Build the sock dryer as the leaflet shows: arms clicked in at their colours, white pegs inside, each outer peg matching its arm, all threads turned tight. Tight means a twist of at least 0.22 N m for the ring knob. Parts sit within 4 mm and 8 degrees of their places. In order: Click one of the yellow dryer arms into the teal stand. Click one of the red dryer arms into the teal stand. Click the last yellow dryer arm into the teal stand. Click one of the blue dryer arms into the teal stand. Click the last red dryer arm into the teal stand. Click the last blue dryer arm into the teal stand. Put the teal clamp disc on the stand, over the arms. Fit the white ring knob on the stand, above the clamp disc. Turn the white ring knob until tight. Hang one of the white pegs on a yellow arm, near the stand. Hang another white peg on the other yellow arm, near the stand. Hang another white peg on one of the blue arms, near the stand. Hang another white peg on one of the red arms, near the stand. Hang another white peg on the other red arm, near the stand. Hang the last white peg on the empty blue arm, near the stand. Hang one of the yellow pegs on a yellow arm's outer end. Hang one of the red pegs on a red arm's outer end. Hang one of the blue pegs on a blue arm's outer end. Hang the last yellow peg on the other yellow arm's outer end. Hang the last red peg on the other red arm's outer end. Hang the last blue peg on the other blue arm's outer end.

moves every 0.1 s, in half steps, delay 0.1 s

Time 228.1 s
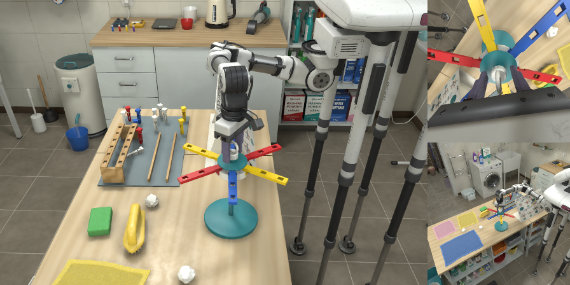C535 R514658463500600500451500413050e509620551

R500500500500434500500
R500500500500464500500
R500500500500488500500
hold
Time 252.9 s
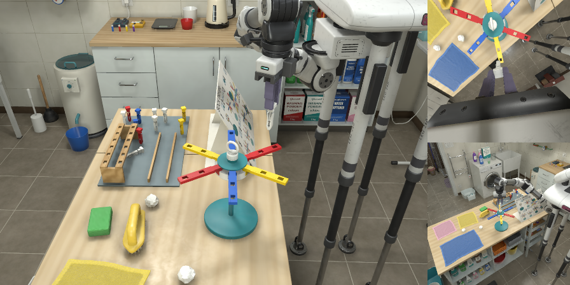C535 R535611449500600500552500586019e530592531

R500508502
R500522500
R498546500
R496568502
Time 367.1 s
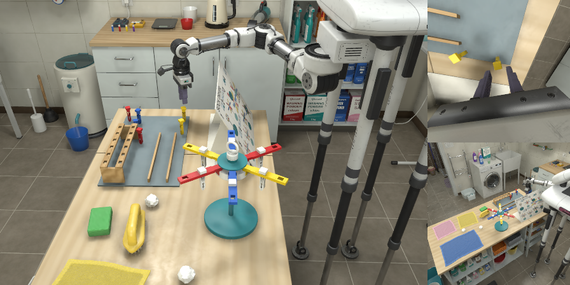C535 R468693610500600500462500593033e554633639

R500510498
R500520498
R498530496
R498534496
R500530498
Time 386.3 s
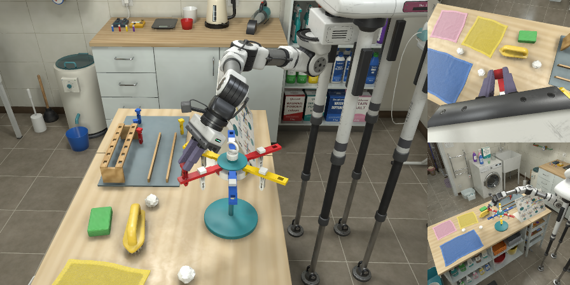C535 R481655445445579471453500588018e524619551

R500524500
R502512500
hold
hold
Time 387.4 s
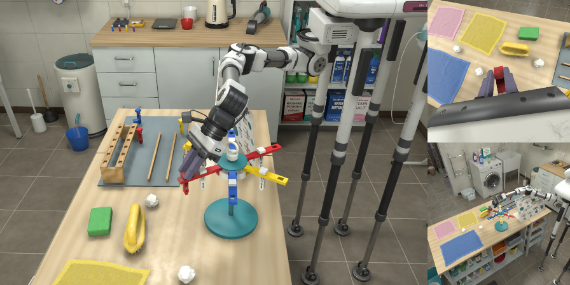C535 R480661445445579471453499588028e523622552

hold
R500498500
R500486500
R500472504500500500503
R492462521500498500500
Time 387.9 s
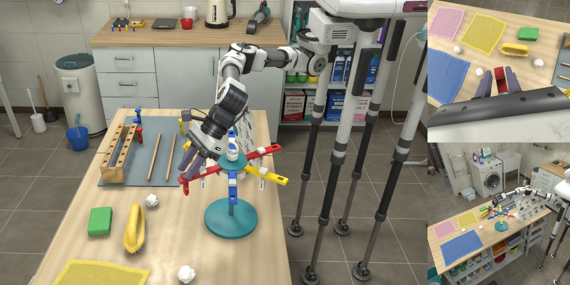C535 R480659446445579471453499588029e523622552

R483458544500496500500
R470470574500494500500
R464490594500494500500
R459500603500492500500
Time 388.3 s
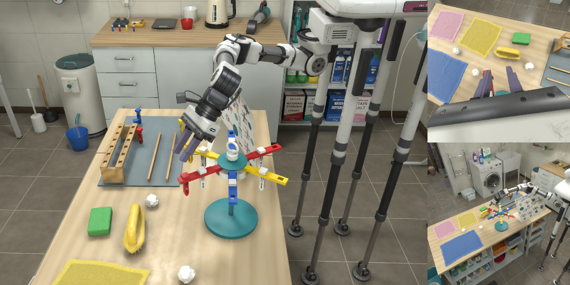C535 R476652457446579469450499587032e519617562

R459502605500492498500
R459500605500492498500
R459500605500492500500
R459502605502492500500
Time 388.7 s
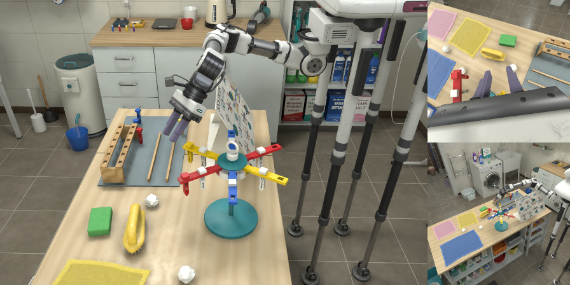C535 R467652480448578466445500583032e511616586

R461502603502492498500
R461502603500492498500
R461502603500492500500
R459502605500490500500
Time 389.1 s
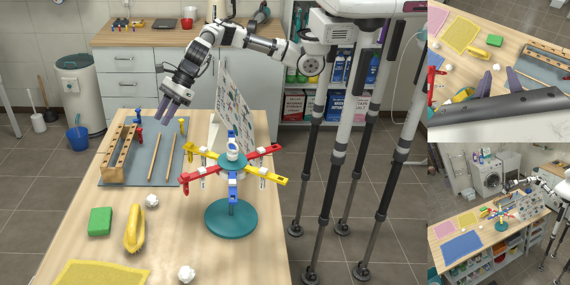C535 R458652503451579463440500580032e510618609

R459502605500490500500
R459506605502492500500
R461508603502492500500e518530574
R461510603500490500500
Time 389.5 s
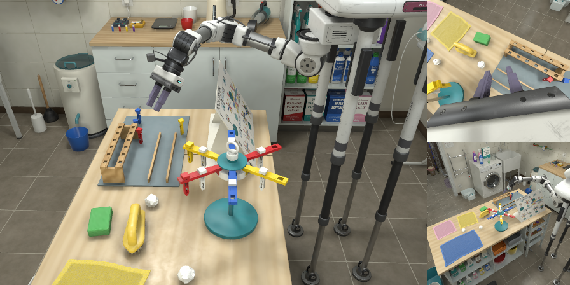C535 R450653525453579460434499576032e513622628

R461514603500490498500
R461516603500490498500
R461520603500492500500
R461524603500492500500
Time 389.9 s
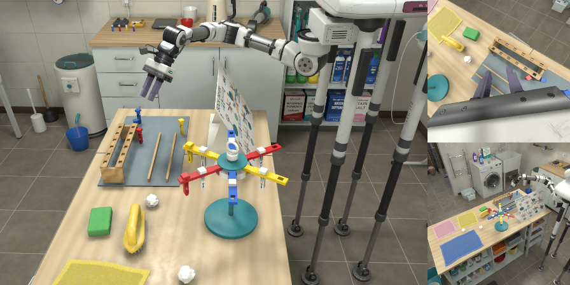C535 R441656548457579456429500570032e518629643

R463528601500494500500
R462532599500494500500
R462538597502492500500
R464548594502492500500
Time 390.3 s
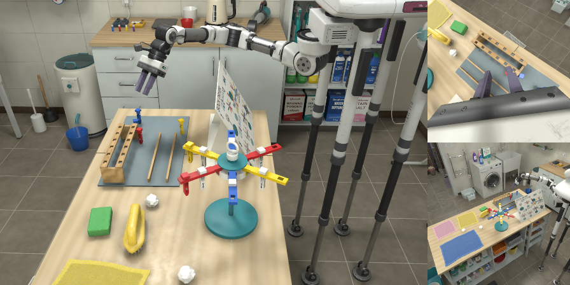C535 R433662570459579454425500566032e523637653

R466554592500494500500
R465558590500494500500
R467558588500492500500
R469560586500492500500
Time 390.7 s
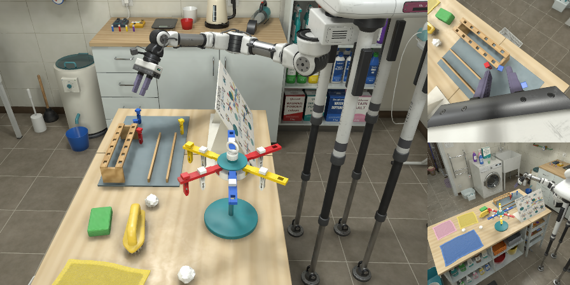C535 R425674589462579452422500562032e526645658

R470560580500492500500
R478560559
R488560534502498500500
R494550515
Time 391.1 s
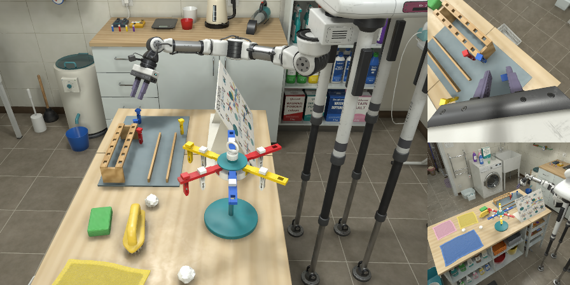C535 R419687604464578450419500558032e527653658

R498534504500500500500
R500516500
hold
hold
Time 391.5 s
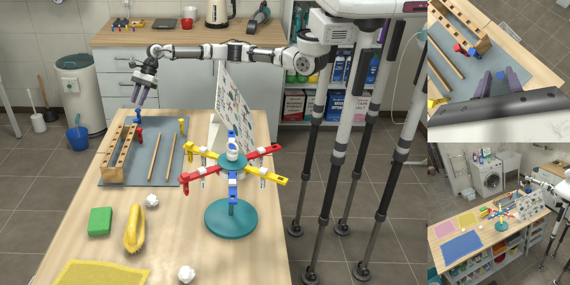C535 R419693605464579450419500558032e527657657

R500500500
R500502500
R500510500500496500500
R500520498500492500500
R500528498500490500500
R500532498500492500500
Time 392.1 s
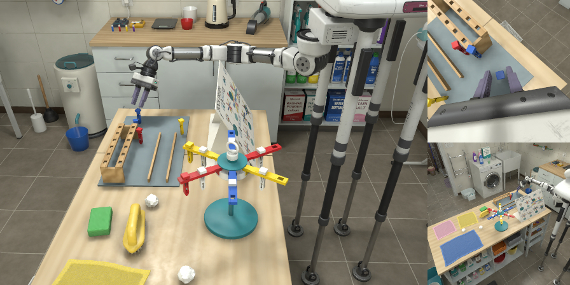C535 R419696605466579448416500555032e527658657

R500530500
R500524500
R500512500
R500504500
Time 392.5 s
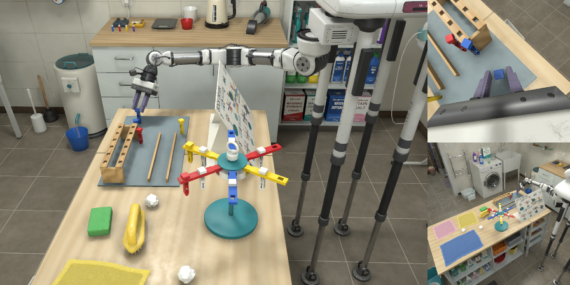C535 R419702605467579447415500553032e526661655

hold
R500500500500500500467
hold
hold
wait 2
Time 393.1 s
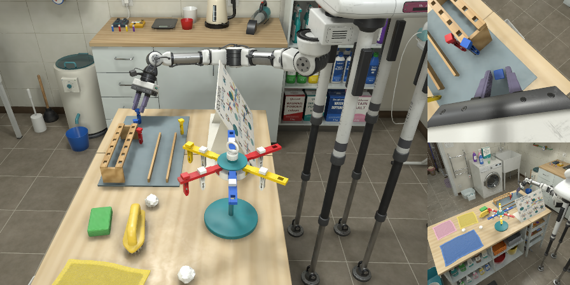C535 R419702605467579448415500553023e526661655

hold
R500494500
R500480500
R500456500
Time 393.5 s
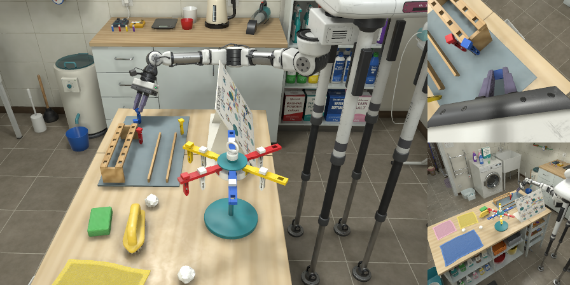C535 R419701605467579448415500553019e526661655

R500430500
R500408498
R501396494
R506394481
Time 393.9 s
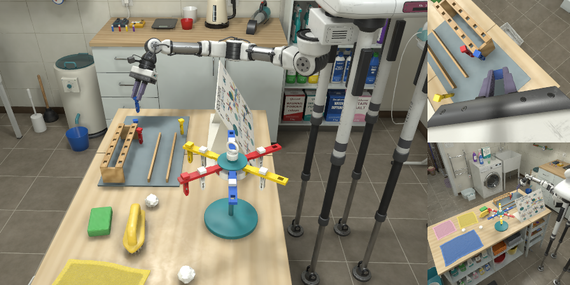C535 R419685605467579448415500553019e525654656

R508400461500502500500
R511416436500510500500
R515438416500518500500
R520458403500522500500
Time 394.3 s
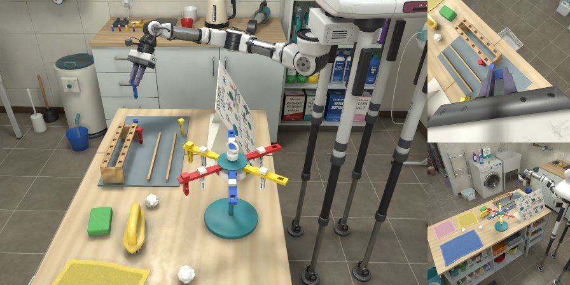C535 R421665594465579450418500557019e524642655

R521474397500520500500e490478483
R521482395500520500500
R521484393498520500500
R523484393498520500500
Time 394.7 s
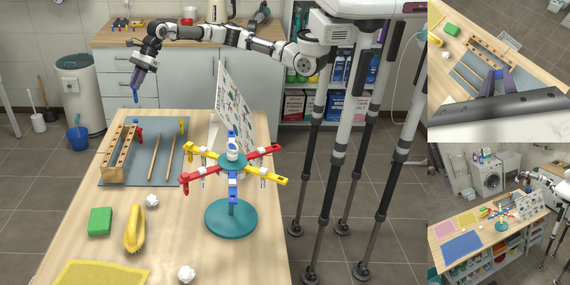C535 R426659572457579456428500569019e522636651

R525484395500520500500
R529484396500520500500
R535484398500520500500
R542484401500522500500
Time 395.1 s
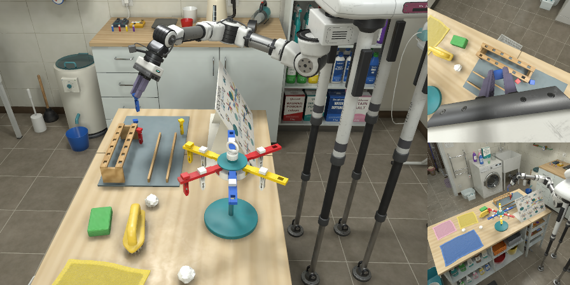C535 R432656549451579462439500579019e517628641

R550482406500524500500
R559480411500524500500
R567480416500522500500e490466441
R574482424500522500500
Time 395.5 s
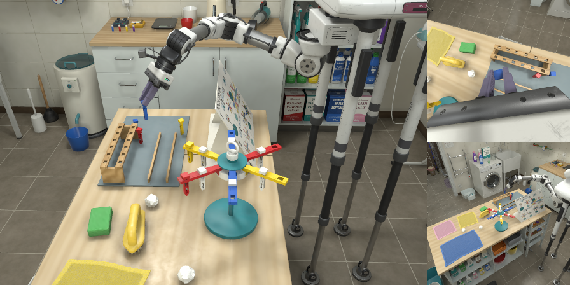C535 R443652529446579472454500589019e514619628

R581482431500522500500
R588482440500522500500e492488445
R595482450498522500500e492494447
R598484457500522500500e492498447
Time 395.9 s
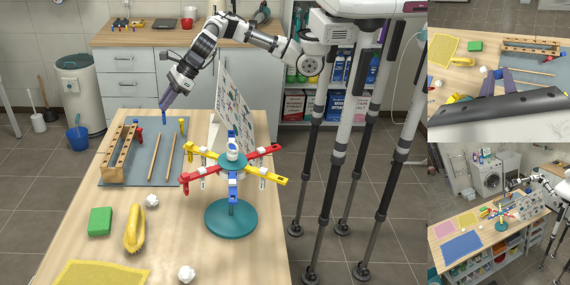C535 R462648515441579481469500595019e513613616

R603482465500520500500e494498444
R605482469500520498500e500490444
R605482471500520498500
R605484471500520498500
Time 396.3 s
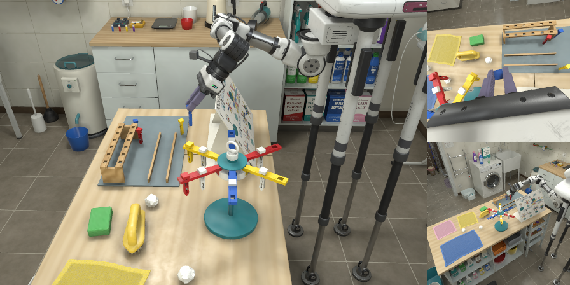C535 R484644508439579490484500599019e512612604

R608484472500520500500
R604486473502520500500
R594490476502518498500
R568500481500512498500e521476451
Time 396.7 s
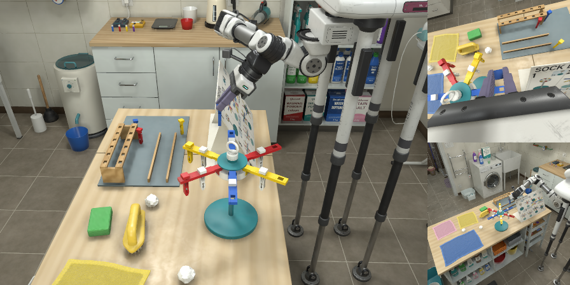C535 R507641502438579499499500600019e515605590

R535514490500506500500
R512518497
R504512500
R500504500
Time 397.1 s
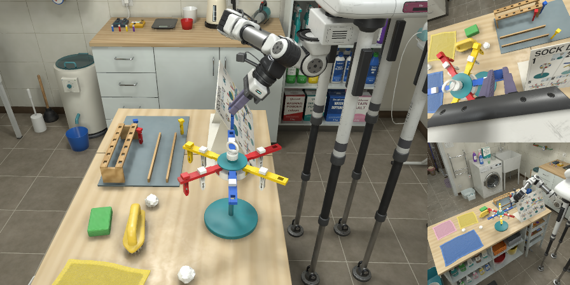C535 R514643500438579502503500600019e518602583

hold
hold
R496508500500500498500
R496516500
R496520500500500498500
